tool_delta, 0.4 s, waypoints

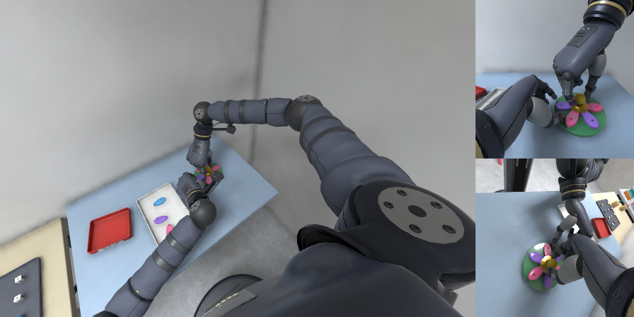R -122 537 418, 6 98 17, -35 18 -92, 10, tips 16 29 124, 16 64 126, 7 45 63, -10 43 56, -22 42 51. L -158 555 377, 9 75 65, 85 28 -44, 18, tips 16 -23 124, 15 -70 125, 6 -43 75, -10 -40 66, -21 -39 60. Base. Camera 587, 0 75 66, 100 0 0

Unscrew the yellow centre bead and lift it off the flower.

R500500500499483402490t499514496i502485496m500500500r500500500l501499501 L497500503500498500504t494504501i500500500m500500500r499500499l500500500 B500500500
